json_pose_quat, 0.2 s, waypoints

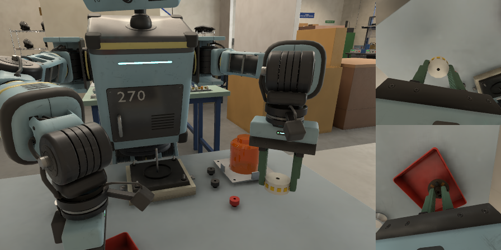R 641 -158 58, 0 0 -100, 100 -1 0, 16. L 614 185 146, 0 0 -100, -65 -76 0, 45. Base. Camera 979 -97 404, -91 26 -31, 28 96 -1
{"right": {"position": [0.641, -0.158, 0.058], "rotation": [0.000, 0.710, 0.704, -0.002], "gripper": 0.016}, "left": {"position": [0.614, 0.185, 0.146], "rotation": [0.000, -0.939, 0.344, -0.002], "gripper": 0.045}, "base": [0.000, 0.000, 0.000]}

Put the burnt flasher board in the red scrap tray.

{"right": {"position": [0.641, -0.158, 0.034], "rotation": [0.002, 0.710, 0.704, -0.001], "gripper": 0.000}, "left": {"position": [0.615, 0.185, 0.146], "gripper": 0.036}}
